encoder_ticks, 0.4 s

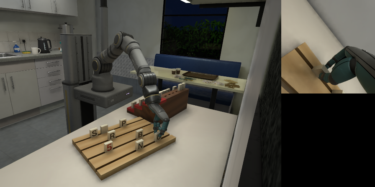R joints 11 48 -20 77 19 20 -22, 596 -266 902, -7 -20 -98, 95 -32 0, 4, tips 13 27 105, 13 51 106, 6 37 62. Torso joints 550. Base. Camera 848 -833 1274, -49 81 -32, 85 52 4
2179,2589,1816,2927,2269,2271,1797,4,13,27,105,13,51,106,6,37,62,550,0,0,2048

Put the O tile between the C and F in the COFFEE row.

2172,2570,1806,2924,2263,2294,1802,0,13,32,104,14,44,104,6,37,59,550,0,0,2048
